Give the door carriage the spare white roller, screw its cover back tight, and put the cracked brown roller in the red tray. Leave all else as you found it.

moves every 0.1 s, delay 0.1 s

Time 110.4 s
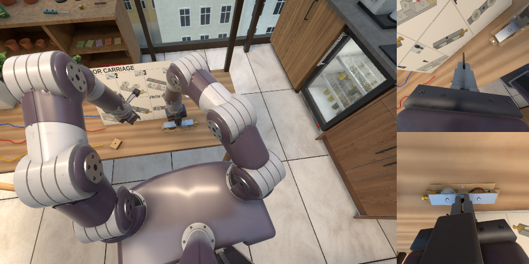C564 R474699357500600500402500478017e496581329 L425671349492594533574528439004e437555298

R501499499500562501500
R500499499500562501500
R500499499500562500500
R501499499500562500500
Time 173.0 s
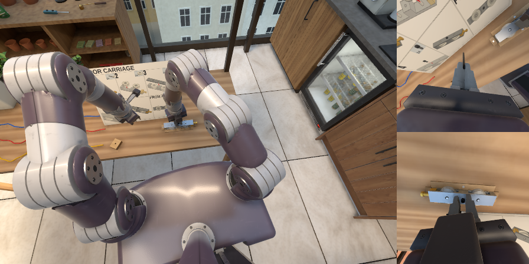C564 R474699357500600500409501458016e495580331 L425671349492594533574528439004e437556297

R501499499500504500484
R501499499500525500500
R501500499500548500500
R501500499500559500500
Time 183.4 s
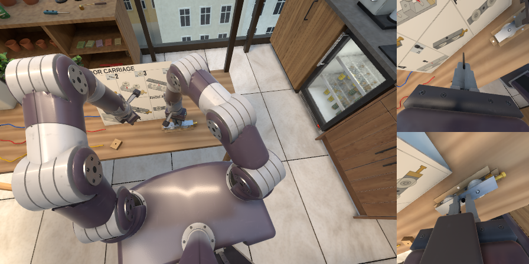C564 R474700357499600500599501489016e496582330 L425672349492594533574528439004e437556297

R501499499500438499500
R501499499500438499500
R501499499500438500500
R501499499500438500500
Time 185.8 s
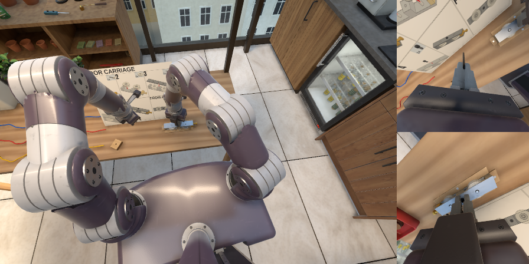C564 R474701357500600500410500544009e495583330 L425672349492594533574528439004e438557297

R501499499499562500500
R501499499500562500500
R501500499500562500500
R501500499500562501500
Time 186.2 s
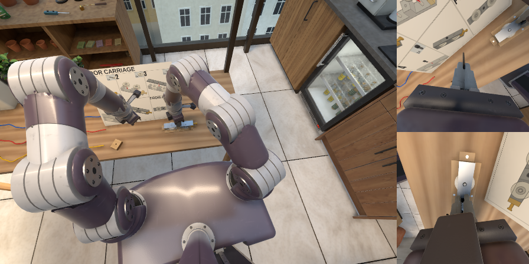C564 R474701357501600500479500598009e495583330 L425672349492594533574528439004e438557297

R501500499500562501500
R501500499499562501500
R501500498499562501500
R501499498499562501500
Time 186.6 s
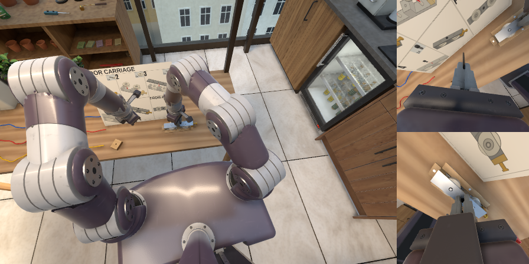C564 R474701357500600500554500584009e496583330 L425672349492594533574528439004e438557297

R501499498499562500500
R500499499499562500500
R500499499500562501500
R500500499500562501500
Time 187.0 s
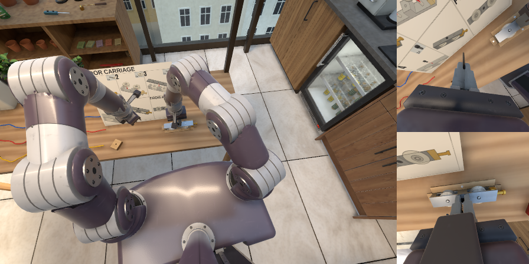C564 R474701357500600500599500510009e496583330 L425672349492594533574528439004e438557297

R500500499500562501500
R500500499500562501500
R500500499500562501500
R500500499500562501500
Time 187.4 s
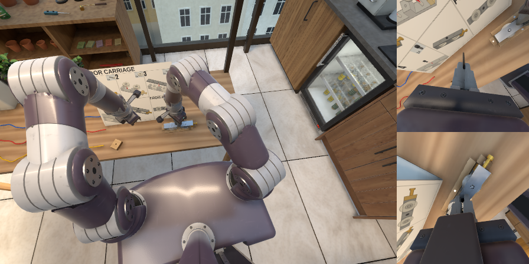C564 R474701357500600500570500428009e495583330 L425672349492594533574528439004e437557297

R500500499500561501500
R500500499500561501500
R500500499500562501500
R500500499500558501500
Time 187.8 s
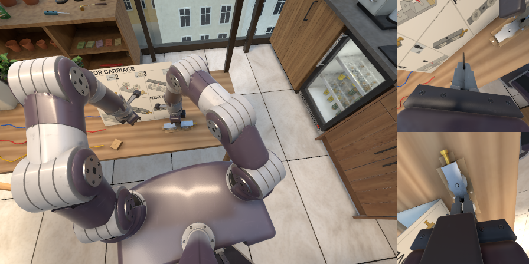C564 R474701357500600501488501401009e495583329 L425672349492594533574528439004e437557297

R500500499500537500500
R500500499500515500500
hold
hold
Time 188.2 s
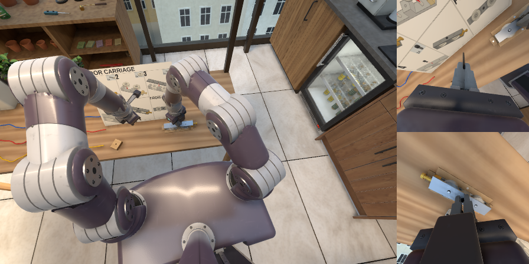C564 R474701357501600501437501422009e495583329 L425672349492594533574528439004e437557297

R500499499500475500510
R500499500500450500507
R500499500500438500500
R501499499500437500500
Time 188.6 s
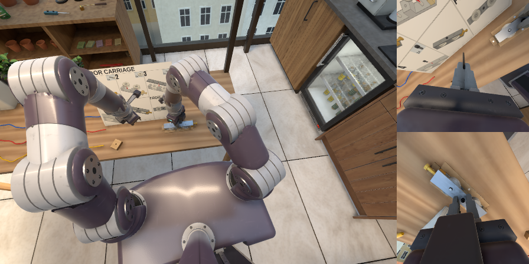C564 R474701357501600501467501406017e495583329 L425672349492594533574528439004e437557297

R501499499500437500500
R501499499500438500500
R500499499500438500500
R500499499500438500500
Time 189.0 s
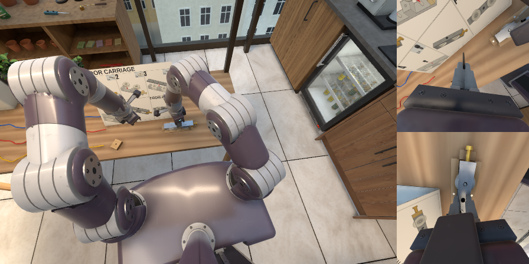C564 R474701357500600500562500422016e496583329 L425672349492594533574528439004e437557297

R501499499500438500500
R501499499501439500500
R501499499501438500500
R501499499500438499500
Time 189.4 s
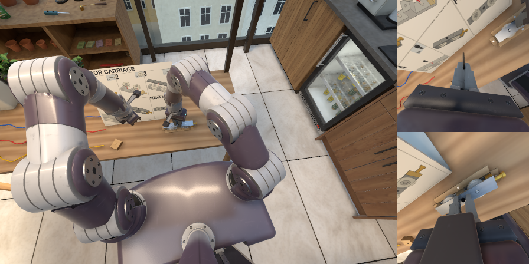C564 R474701357499600500599501489016e496583329 L425672349492594533574528439004e438557297

R501499500500438499500
R501500499500438500500
R501500499500438500500
R501499499501438500500
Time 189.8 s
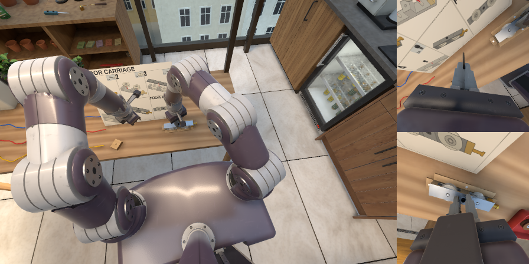C564 R474701357500600499570501571016e496583329 L425672349492594533574528439004e438557297

R501499499501438500500
R500499499501438499500
R500499499500438499500
R501499499500438500500
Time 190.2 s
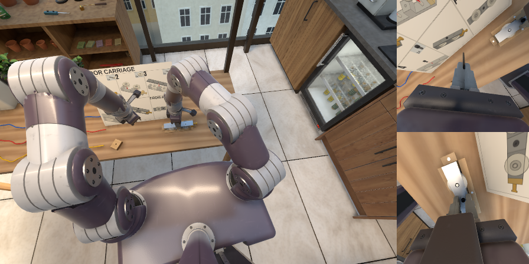C564 R474701357500600500478501597016e496584329 L425672349492594533574528439004e437557297

R501499500500438500500
R501499500501438500500
R501499499501438500500
R501499499501438500500
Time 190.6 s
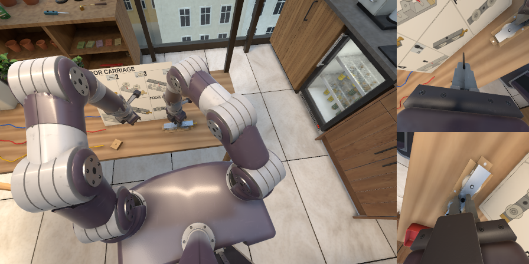C564 R474701357501600499415501553016e496584329 L425672349492594533574528439004e437557297

R500499499501438500500
R500499500500443500500
R501499500500463500500
R501499500500485500500
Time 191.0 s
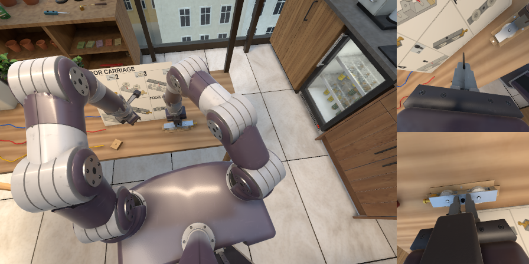C564 R474701357501600500405501469016e496583329 L425672349492594533574528439004e438557297

hold
hold
R501499499500526500484
R501499499500550500500
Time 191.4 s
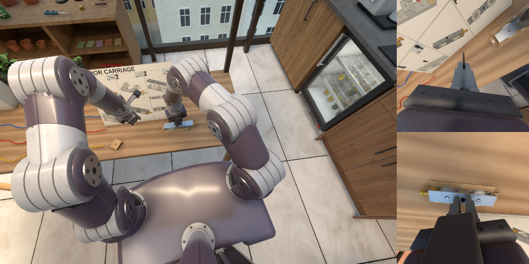C564 R474701357501600500409500459013e496583329 L425672349492594533574528439004e437557297

R501499499500562500500
R500499499500562500500
R500499499500562501500
R500499499500561501500
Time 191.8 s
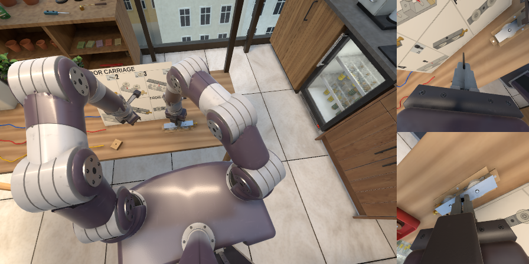C564 R474701357501600500406501534008e496584329 L425672349492594533574528439004e437557297

R500499499500562500500
R500499499500562500500
R500499499500562501500
R500499499500563501500
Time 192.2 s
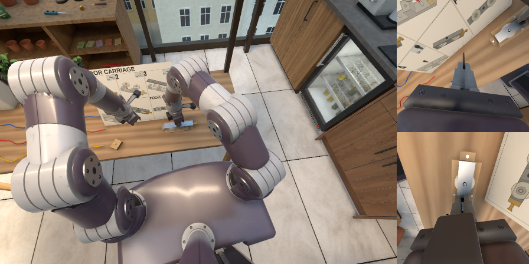C564 R474701357501600500467501595008e496584329 L425672349492594533574528439004e437557297

R500499499499563501500
R500499499499562501500
R500499499500561501500
R500499499500562501500
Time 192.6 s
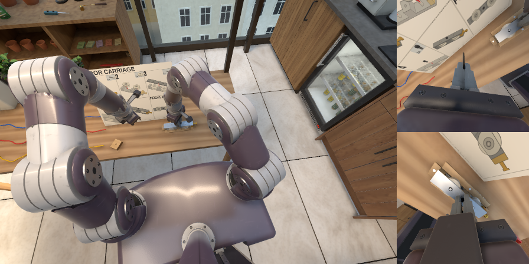C564 R474701357500600499563500578008e496584329 L425672349492594533574528439004e437557297

R500499499500562501500
R500499499500562501500
R500499499500562501500
R500499499500562501500
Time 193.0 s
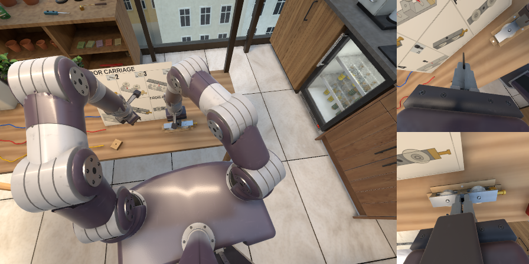C564 R474701357500600500599500511008e496583329 L425672349492594533574528439004e437557297

R501499500500563501500
R501499500500562501500
R501499499500562501500
R501499499500561501500
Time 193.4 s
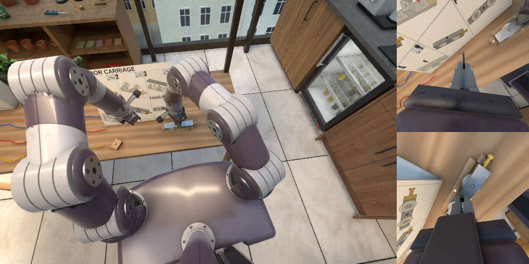C564 R474701357500600500562500421008e496584329 L425672349492594533574528439004e438557297

R501499499500562501500
R501499499500562501500
R501499499500563500500
R501499499500558500500
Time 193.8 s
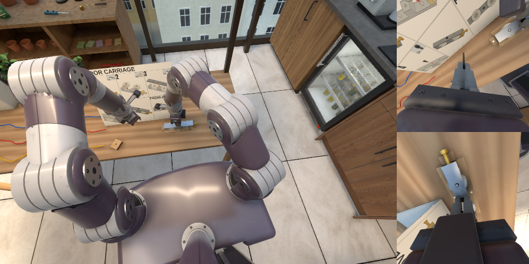C564 R474701357500600500488500401008e496584329 L425672349492594533574528439004e438557297

R501499499500537500500
hold
R501499499500502500500
hold
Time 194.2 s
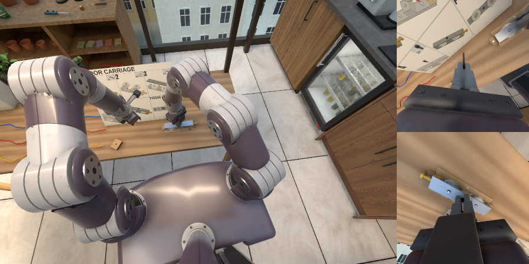C564 R474701357501600500438501422008e496584329 L425672349492594533574528439004e438557297

R501499499500496500510
R501499499500476500508
R501499499500453500500
R500499499500441500500
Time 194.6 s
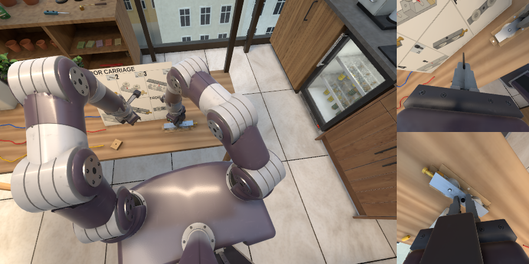C564 R474701357500600500467500406016e496584329 L425672349492594533574528439004e437557297

R500499499500439500500
R500499499501439500500
R501499499501438500500
R501499499500439500500
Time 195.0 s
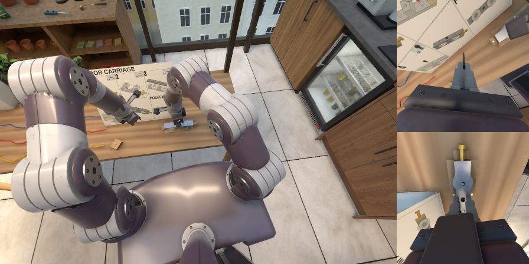C564 R474701357500600501542501409016e496584329 L425672349492594533574528439004e438557297

R501499499500439499500
R501499499500439499500
R501499499500439500500
R501499499500439500500
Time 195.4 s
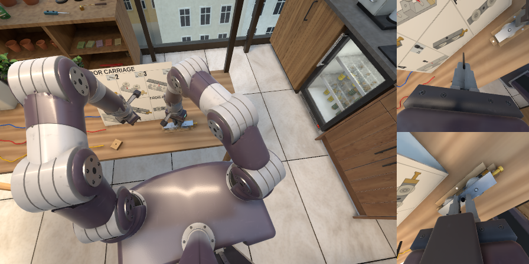C564 R474701357500600500597500475016e496584329 L425672349492594533574528439004e437557297

R500499499500439500500
R500499499500439499500
R501499500501439500500
R501499499501439500500
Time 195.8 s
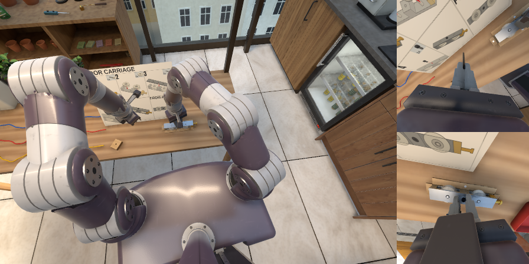C564 R474701357500600499581501559016e496584329 L425672349492594533574528439004e437557297

R501499499500439500500
R501499499500439499500
R501499499501439499500
R501499499501439500500
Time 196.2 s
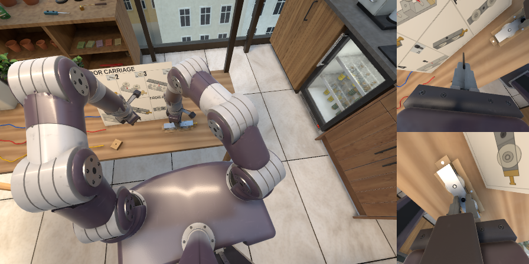C564 R474701357500600499494501600016e496584329 L425672349492594533574528439004e437557297

R501499499500439500500
R501499499500439500500
R501499499501439499500
R501499499501439500500
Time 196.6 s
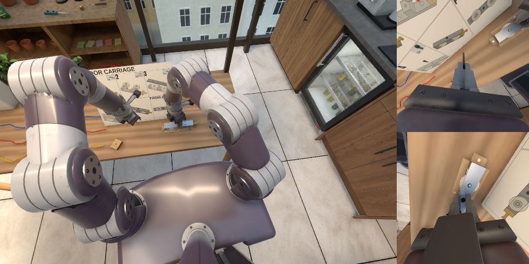C564 R474701357500600499426501568016e496584329 L425672349492594533574528439004e437557297

R501499499500443500500
R501499500500464500500
R500499500500486500500
hold
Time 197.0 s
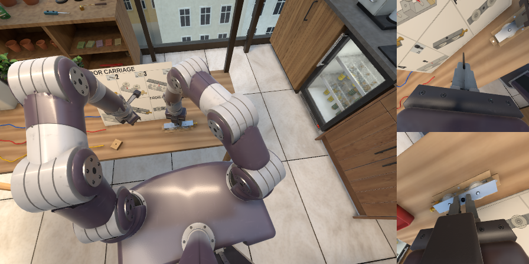C564 R474701357501600500400501509016e496584329 L425672349492594533574528439004e437557297

hold
R501500499501525500484
R501500499500549500500
R501499499500561501500
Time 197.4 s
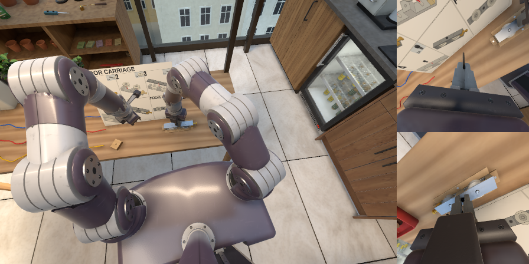C564 R474701357501600500405501530008e496584329 L425672349492594533574528439004e437557297

R501500499500562501500
R501500499500562500500
R501500499499561500500
R500500499499561501500
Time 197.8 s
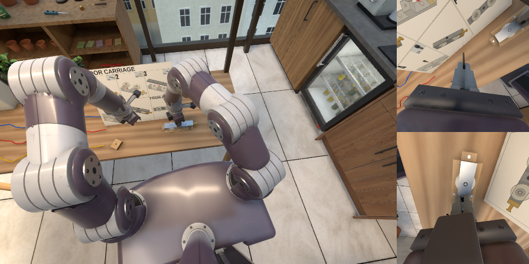C564 R474701357500600500464500593008e496584329 L425672349492594533574528439004e438557297

R500500499499561501500
R500500499500561500500
R500500499500561500500
R500500499500561501500
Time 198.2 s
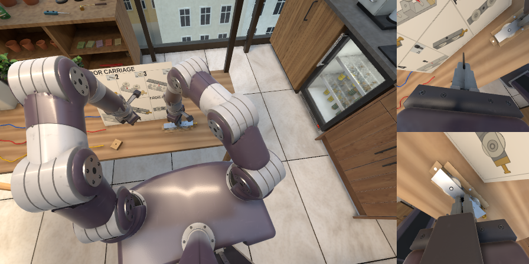C564 R474701357500600500549500587008e496584329 L425672349492594533574528439004e437557297

R500500499500561501500
R500500499499562501500
R500500499500561501500
R500500499500561501500
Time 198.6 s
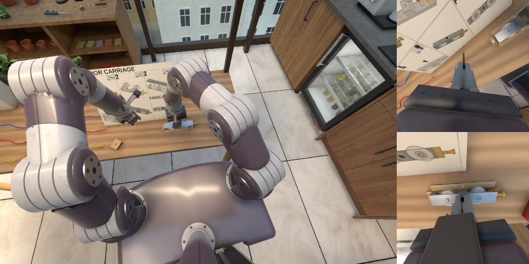C564 R474701357500600500599500517008e496584329 L425672349492594533574528439004e437557297

R500500499500558501500
R501499499500485500500
hold
hold
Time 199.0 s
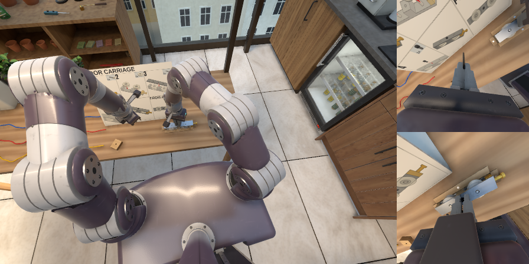C564 R474701357500600500600500494008e496584328 L425672349492594533574528439004e437557297

hold
hold
R500499499500500500514
hold
hold
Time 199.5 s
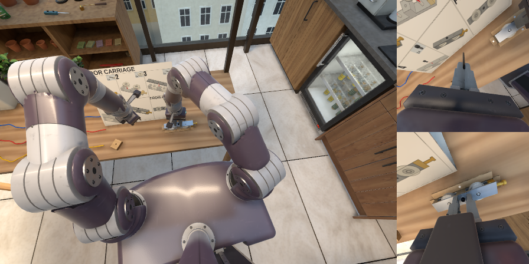C564 R474701357500600500600500497022e496584328 L425672349492594533574528439004e437557297

hold
R501495500 L504499500499501500500
R501483500 L513498501497504500500
R506473500501499501500 L525496502494509500500
R520470502503497502500 L537494504491513500500
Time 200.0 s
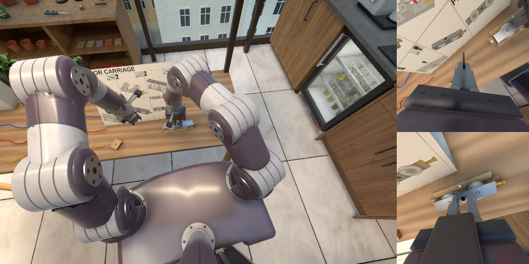C564 R474698357500600500600500497022e497581328 L427672349493595531572527436004e439557297

R536474505505494502500 L546493505489515500500
R548479509507493503500 L550492506488517499500
R553483510509492503500 L551492506488518499500
R556484510511492502500 L550493506487518499500
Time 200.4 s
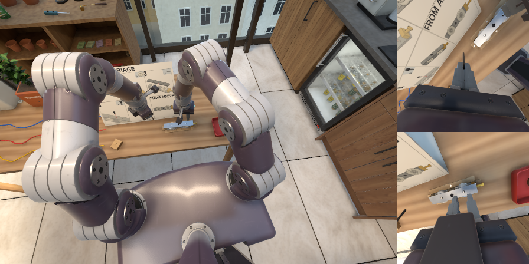C564 R486687360496600507600504504022e507569327 L443670352498598518557516420004e447557301

R556484510512493500500 L547497505488516499500
R556484510513495499500 L540507504492511498500
R552485510513495498500 L532516503496507498500
R543488508511496497500 L523519503
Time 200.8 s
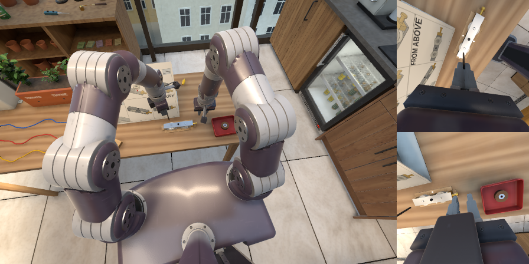C564 R508681364492597523599505515022e521561325 L462669355500600502539502408004e456561306

R532491507508498497500 L514515502
R518495504 L506508500500500500500
hold
R501499499 L499500499
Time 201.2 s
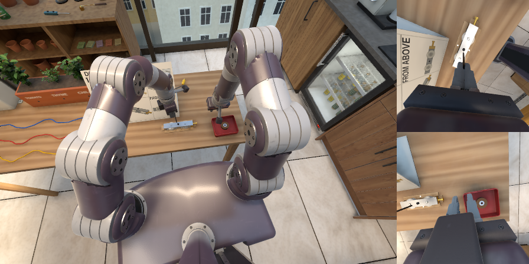C564 R520678367493594534598501519022e530559322 L469676356501600500536500407004e459567309

hold
Re505509480
Re505511481
Re505511481 L499499499
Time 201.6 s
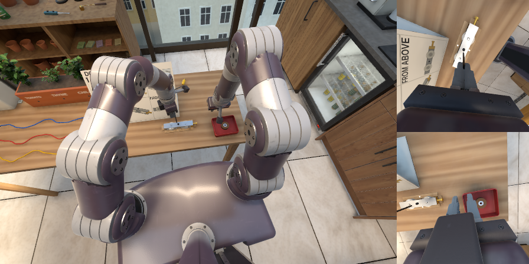C564 R521678367493594533598500519022e530559322 L469676356501600500536500407004e460567309

L498499499
hold
hold
hold
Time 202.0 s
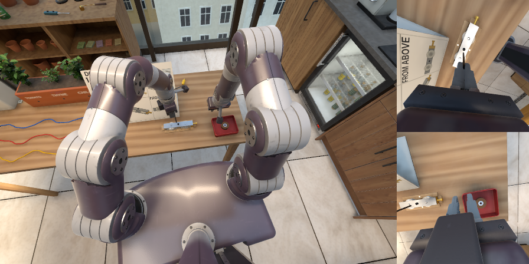C564 R521678367493594533598500519022e530559322 L468676356501600500536500407004e460567309

L503504498500493500500
L506509498500487500500
L505510499500489500500
L502507499
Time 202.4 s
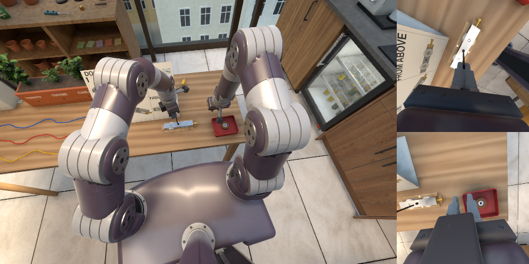C564 R521678367493594533598500519022e530559322 L470679356501600500546500411004e461568310

hold
hold
hold
L500499500
hold
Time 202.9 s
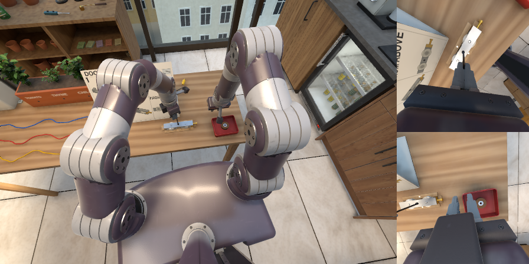C564 R521678367493594533598500519022e530559322 L470680356501600500548500412004e461570311

hold
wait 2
L499500498
L500501499
L500502499
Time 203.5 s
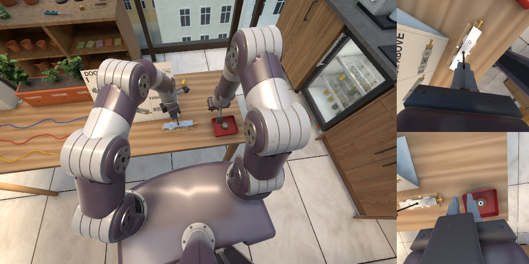C564 R521678367493594533598500519022e530559322 L470680356501600500548500412004e461570311

L500502499
L499502498
L499502499
hold
